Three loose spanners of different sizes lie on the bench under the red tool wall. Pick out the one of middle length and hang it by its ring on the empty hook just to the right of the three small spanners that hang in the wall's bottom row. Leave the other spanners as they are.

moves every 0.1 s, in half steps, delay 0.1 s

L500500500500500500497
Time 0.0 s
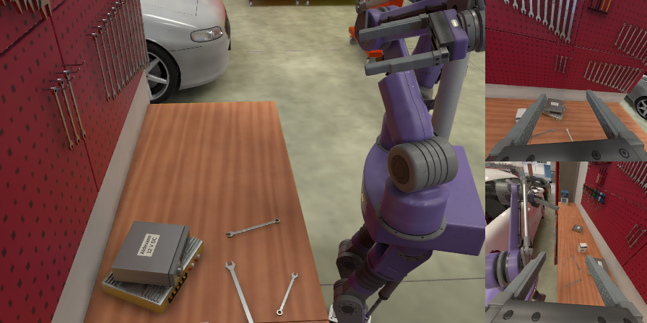C535 R540552507494544411400499507080e634553523 L548560414405527515507472596080e583577499

L498508493497502500500
L495520479494508500494
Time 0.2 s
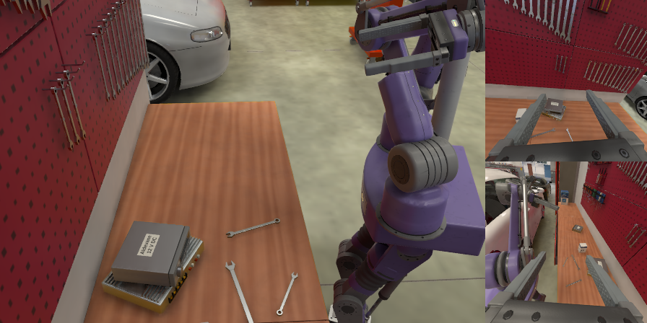C535 R540552507494544411400499507080e634553523 L548561414405527515508473596077e583577499

L492536462486514500500
L489552448480520500500
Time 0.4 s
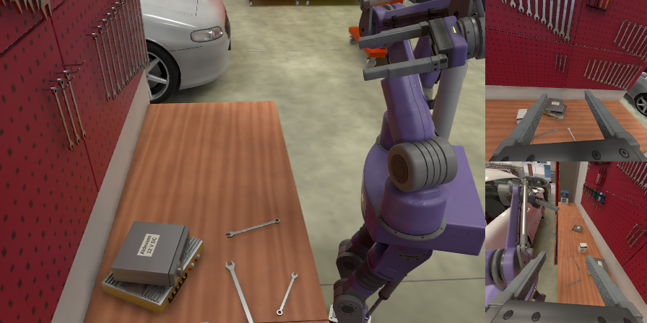C535 R540552507494544411400499507080e634553523 L547565410406528519513477596074e587574496

L487566442476526499500
L484576439470530499495
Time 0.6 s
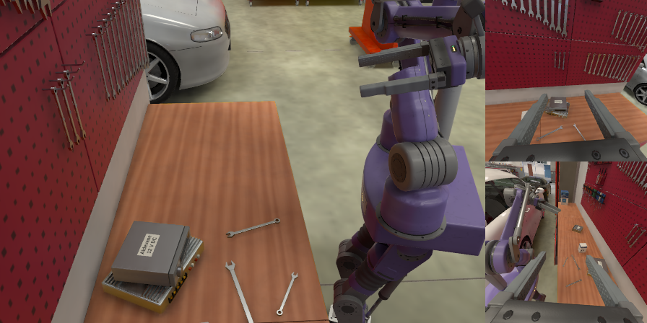C535 R541552507494544411400499507080e634553523 L546572404408530526522485596074e593568490

L481580445469532500500
L480580452467534499497
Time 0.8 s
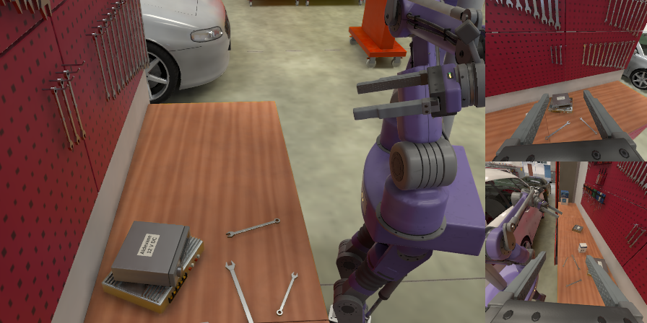C535 R541552507494544411400499507080e634553523 L544580398412533533534496594069e597562481

L480578463467534499500
L480578472467532499497
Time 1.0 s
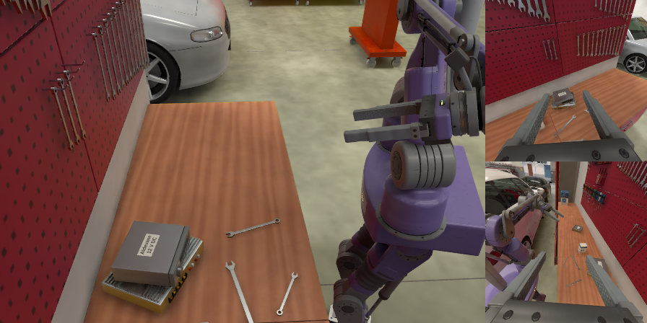C535 R541552507494544411400499507080e634553523 L541589394416537541546507588066e599558472

L479576482469532498500
L479572490469534498497
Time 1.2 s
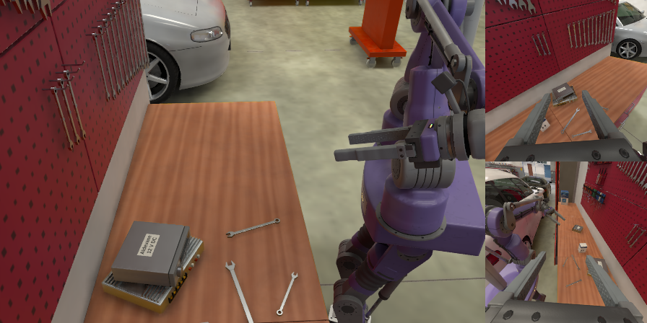C535 R541552507494544411400499507080e634553523 L539597392422542546557517581063e600556465

L477570497467534499500
L477570503467532499500
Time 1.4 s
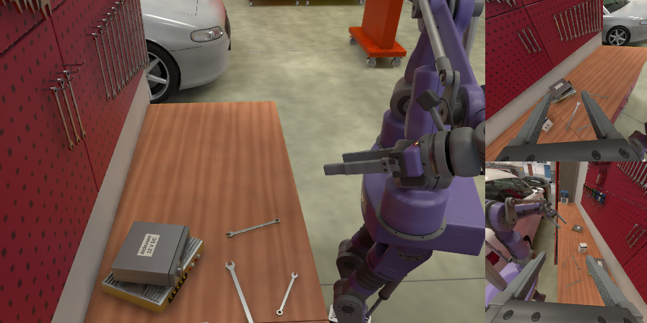C535 R540552507494544411400499507080e634553523 L537605391428548551567526570060e600554459

L479568510467532499500
L478566517469534500495
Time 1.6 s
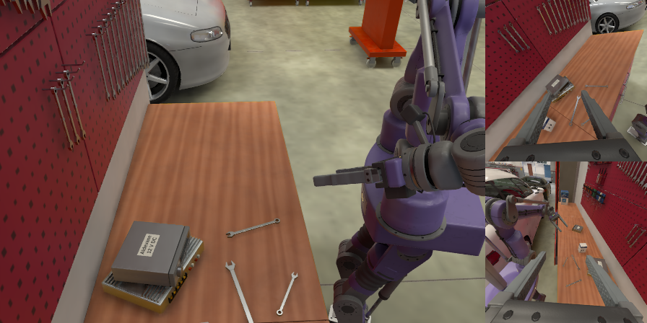C535 R540552507494544411400499507080e634553523 L534612392435554553575534558060e601554456

L478564523469534500500
L476562527467534499497
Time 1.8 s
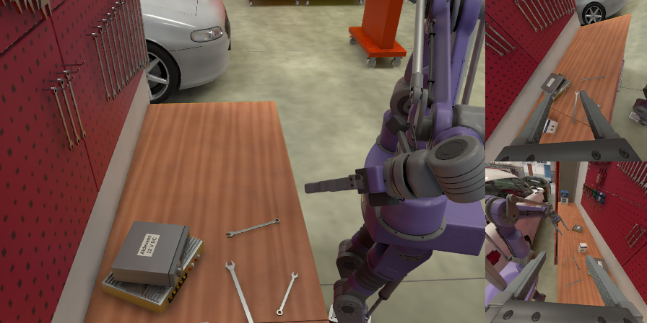C535 R541552507494544411400499507080e634553523 L532619395441560554581540543055e601553454

L478562534467534499500
L478560537469532500497
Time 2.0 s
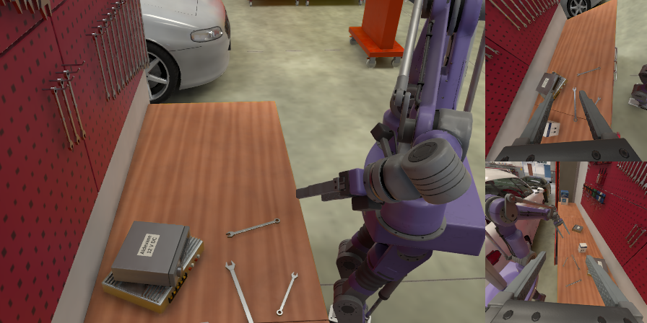C535 R540552507494544411400499507080e634553523 L529626398449567554586544527052e602553454

L477558541469532500500
L477558544467534499497
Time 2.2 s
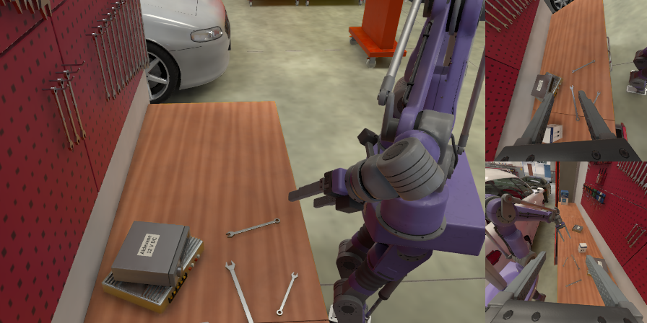C535 R541552507494544411400499507080e634553523 L526633403455573551588546511049e604553454

L478558548467534499500
L478556551469534500500
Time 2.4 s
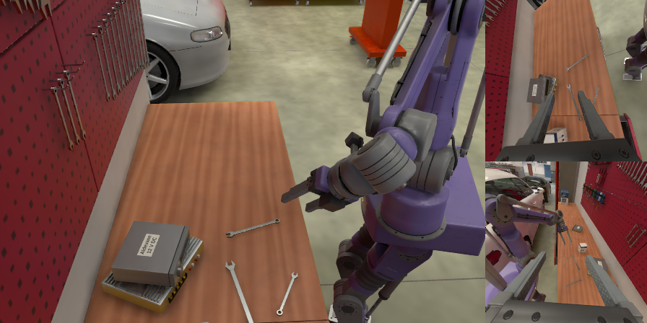C535 R540552507494544411400499507080e634553523 L524639408462579548589546494046e606554454

L478554551469534500500
L478554551469532500495
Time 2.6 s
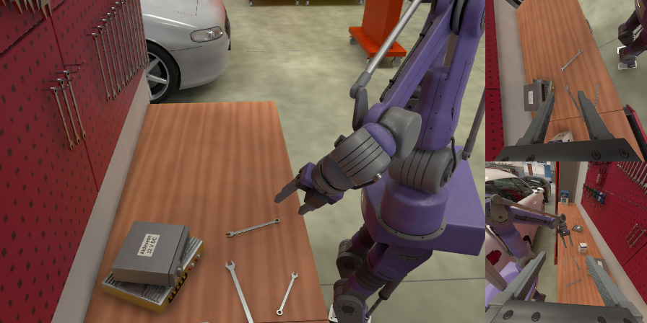C535 R541552507494544411400499507080e634553523 L522645413468585543587544477046e608554454

L478552554469532500500
L478552557469534500497
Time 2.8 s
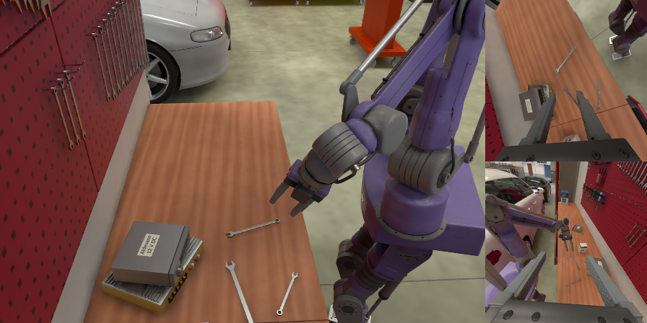C535 R540552507494544411400499507080e634553523 L519651419473589536583541462041e610554453

L478550557469534500500
L480550555469534500497
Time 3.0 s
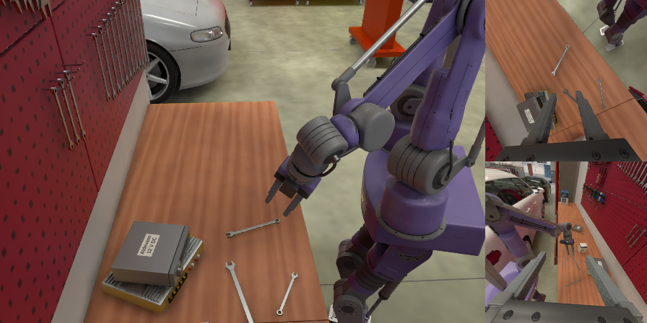C535 R541552507494544411400499507080e634553523 L517656425477593528577535447038e611553451

L480550555469534500500
L480550555470534502497
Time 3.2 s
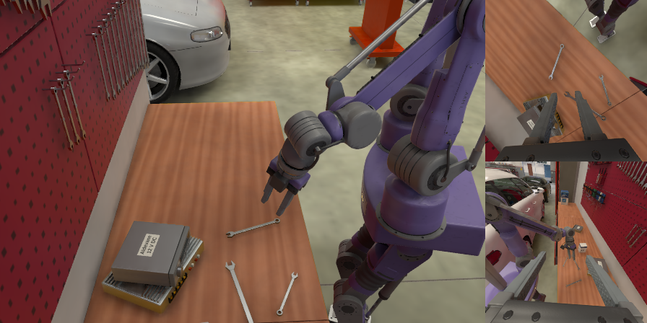C535 R541552507494544411400499507080e634553523 L514662431480596520569528434035e610553448

L478552557470534502500
L480554558469534500500
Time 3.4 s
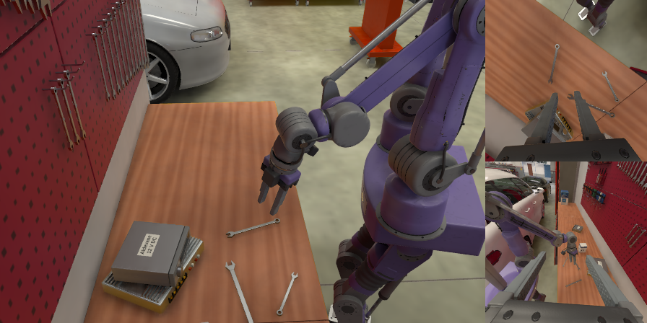C535 R541552507493544411400499507080e634553523 L512668437482598511560520423032e607553445

L478560563470532499500
L477568567473528499500
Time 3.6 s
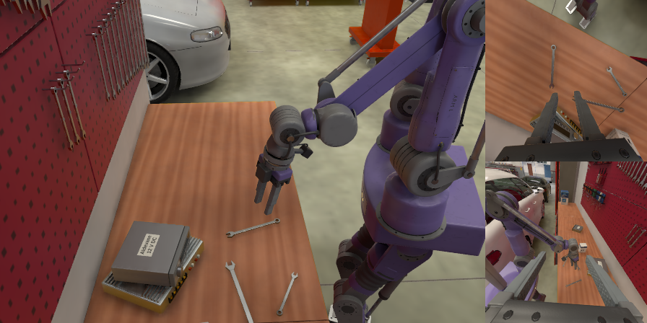C535 R541552507493544411400499507080e634553523 L510674444483598502550510414032e599553444

L477576567480522500500
L481584562487516499497
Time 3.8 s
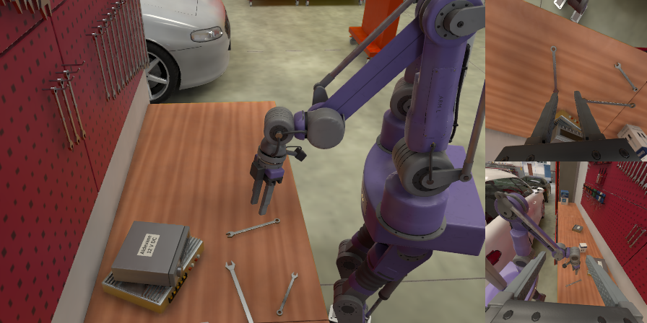C535 R540552507493544411400499507080e634553523 L507682451482598495542503409032e588554445

L486580548493510499500
L490572530
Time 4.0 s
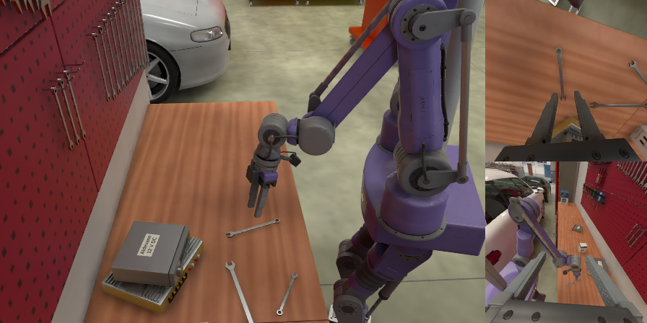C535 R540552507493544411400499507080e634553523 L506691457482598492538500408029e576557449

L496554516
L500532506
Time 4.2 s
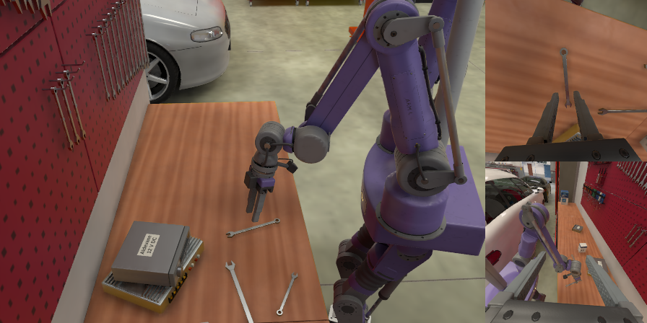C535 R540552507493544411400499507080e634553523 L505698459482598492538499407029e568561451

L501514501
L500506500
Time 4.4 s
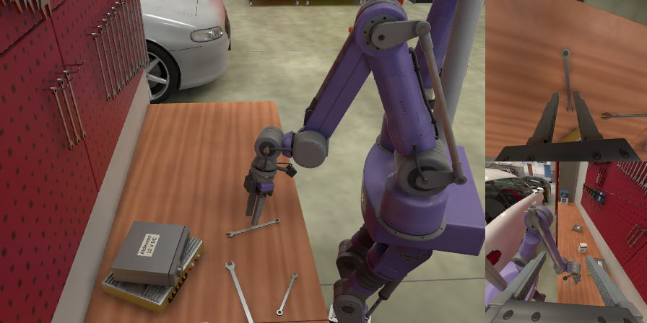C535 R540552507494544411400499507080e634553523 L505699459482598492538500408029e566562451

hold
hold
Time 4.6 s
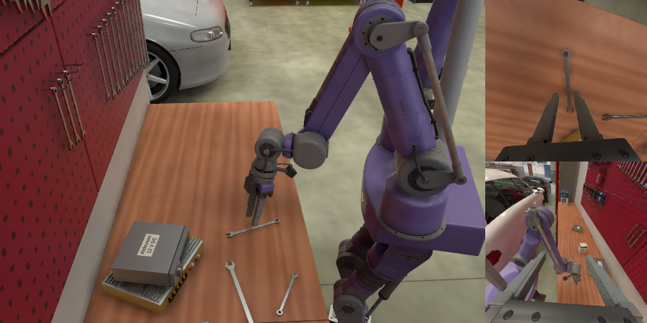C535 R540552507494544411400499507080e634553523 L505700459483598493538500408029e565562451

hold
L501502499
L504506499
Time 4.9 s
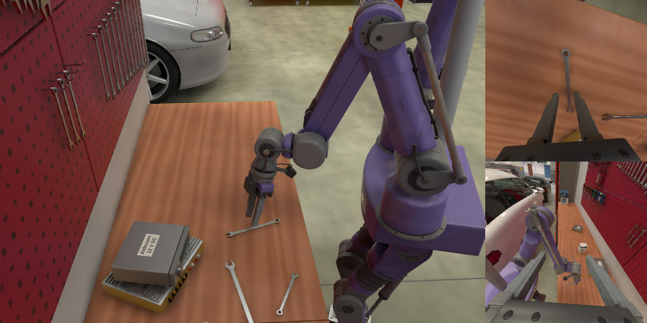C535 R541552507494544411400499507080e634553523 L505700459483598493538500408029e565562451

L506508497
L506510497
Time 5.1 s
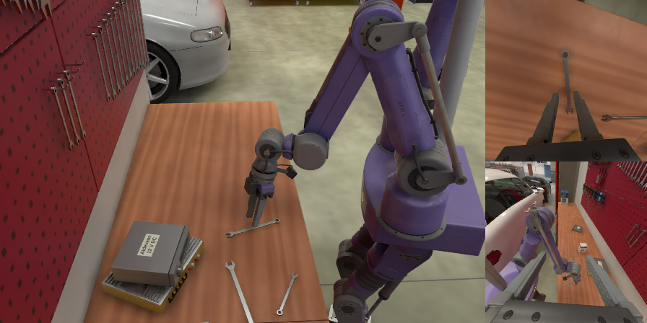C535 R540552507494544411400499507080e634553523 L506701459483598493538500408029e565562452

L504510496
L506510497
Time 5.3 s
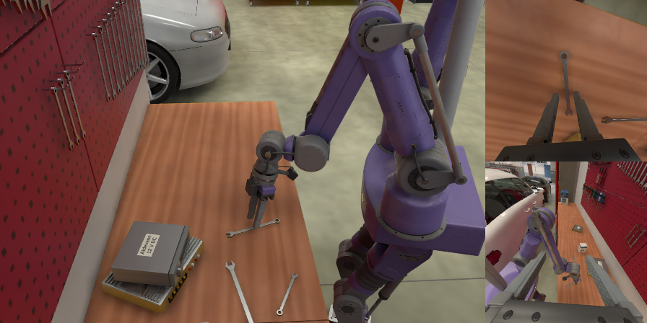C535 R540552507494544411400499507080e634553523 L506702458483598493538500408029e563563452

L506508497
L504510499
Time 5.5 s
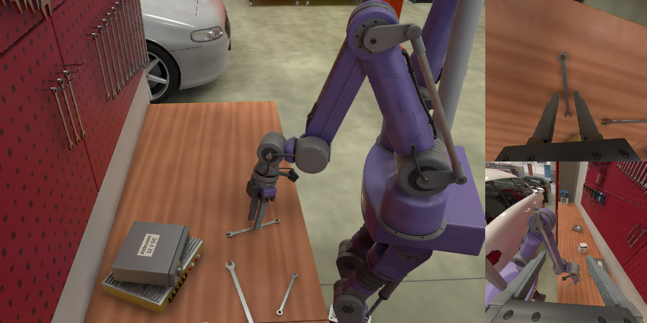C535 R540552507494544411400499507080e634553523 L507703458483598493538500408029e563563452

L501510499
L500512500
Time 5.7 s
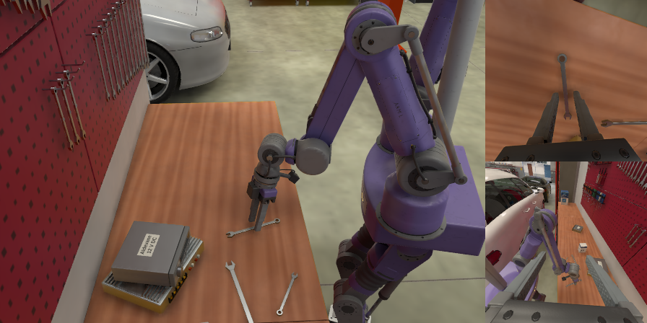C535 R541552507494544411400499507080e634553523 L507704458483598493538500408029e561564452

L500512500
L500512500
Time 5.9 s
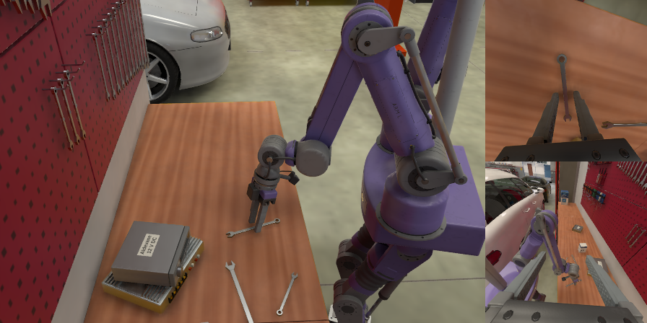C535 R540552507494544411400499507080e634553523 L507705458483598493538500408029e560565453

L500510500
L500510500
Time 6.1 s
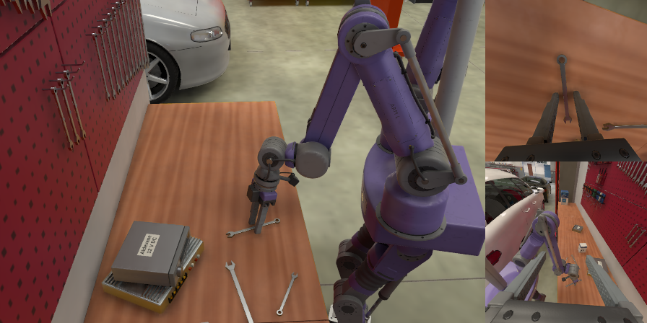C535 R540552507494544411400499507080e634553523 L507706458483598493538500408029e559566453

L500514500
L500500500
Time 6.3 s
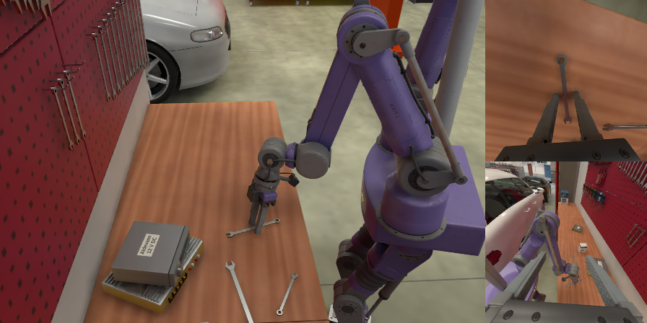C535 R541552507494544411400499507080e634553523 L507706458482598493538500408029e558566453

hold
hold
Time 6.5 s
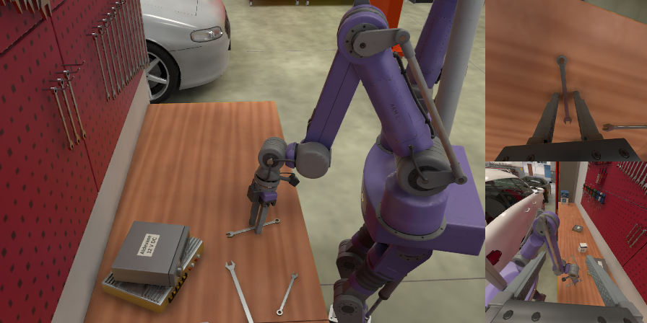C535 R540552507494544411400499507080e634553523 L507706458483598493538500408029e559566453

hold
hold
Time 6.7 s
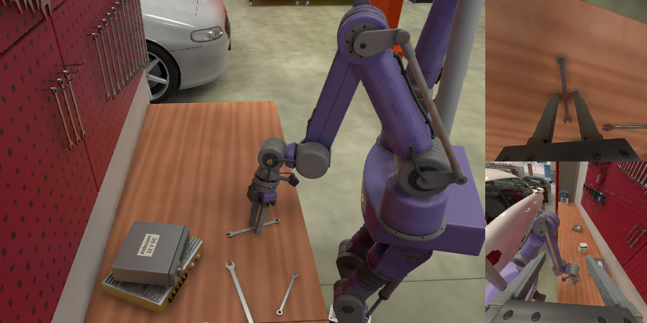C535 R541552507494544411400499507080e634553523 L507706458483598493538500408029e559566453

hold
L499500499501500501471
hold
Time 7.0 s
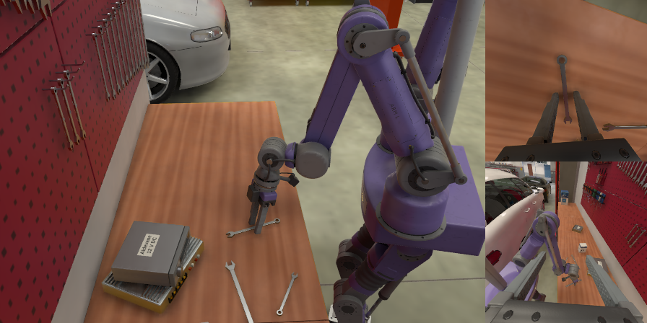C535 R540552507494544411400499507080e634553523 L507706458483598493538500408029e559566453

L500500500
hold
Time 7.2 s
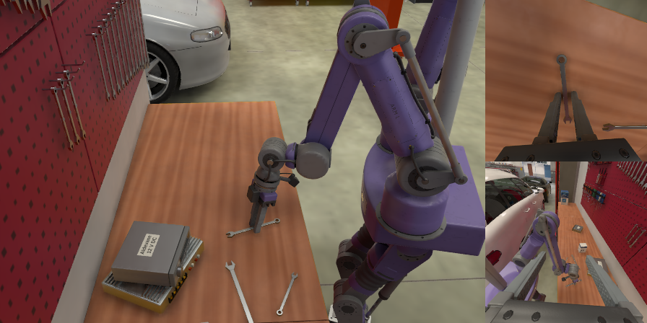C535 R541552507494544411400499507080e634553523 L507706458482598493538501408008e559566453

hold
hold
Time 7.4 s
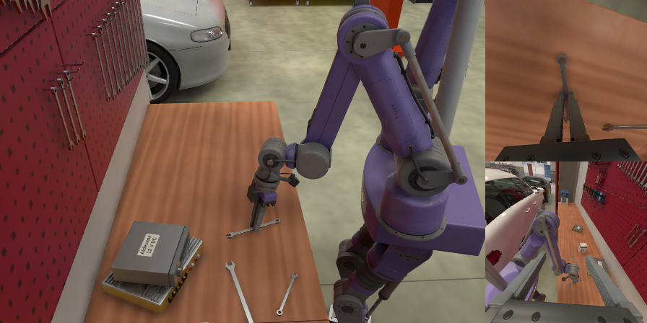C535 R540552507494544411400499507080e634553523 L507706458482598493538501408008e559566453

L500496500500498500500
L500488500500494500500
L500474500504490501500
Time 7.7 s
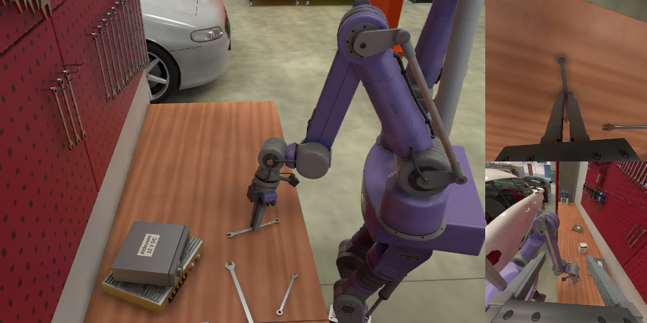C535 R540552507494544411400499507080e634553523 L507706458482598493539501408008e560565452

L500456500510484501500
L499438501513476501500
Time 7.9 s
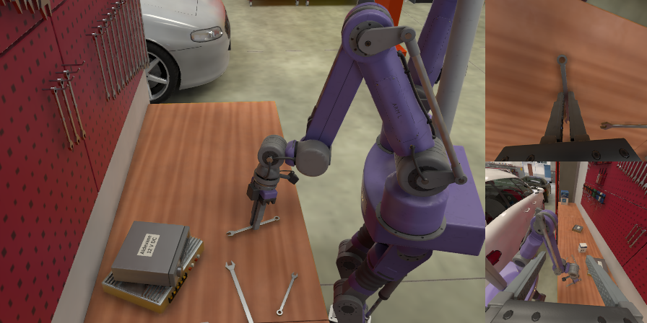C535 R540552507494544411400499507080e634553523 L507702458482598494543503410008e565562451

L497422500514470503500
L494412497514466503500
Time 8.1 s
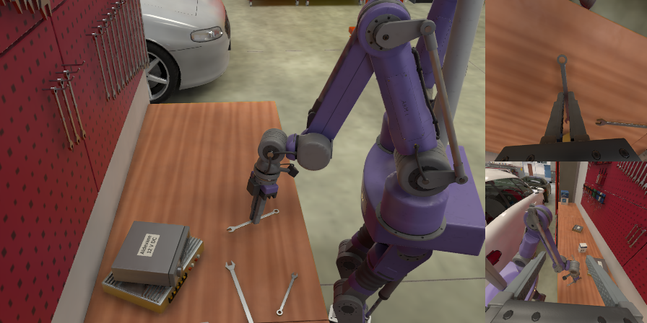C535 R540552507494544411400499507080e634553523 L507695458483598497552507415008e575557448

L491410497517466503500
L487412496517466503500
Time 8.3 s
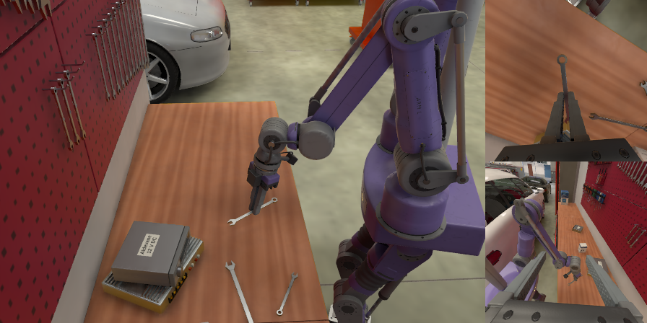C535 R541552507494544411400499507080e634553523 L506685458482598501562512423008e586554445

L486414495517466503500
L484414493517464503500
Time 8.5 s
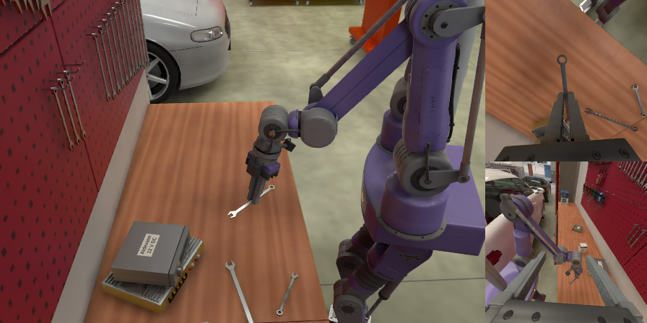C535 R541552507494544411400499507080e634553523 L505675457481598505571517432008e595553444

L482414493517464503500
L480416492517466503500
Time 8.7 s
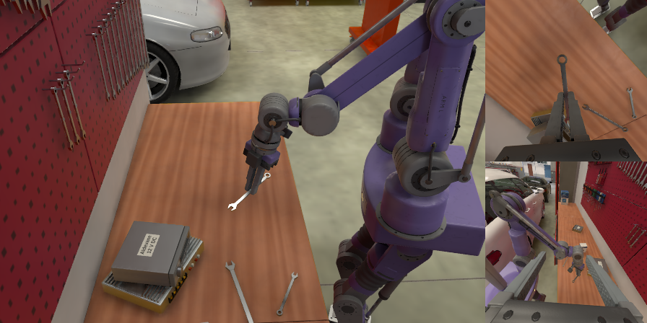C535 R540552507494544411400499507080e634553523 L503666457479597508580522444000e603553443

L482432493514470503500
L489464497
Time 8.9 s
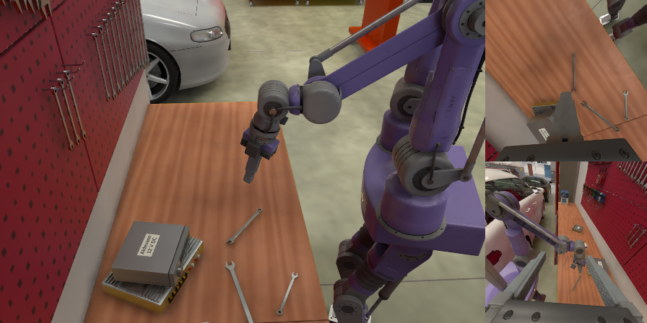C535 R541552507494544411400499507080e634553523 L501657456477597511586525455000e607553443

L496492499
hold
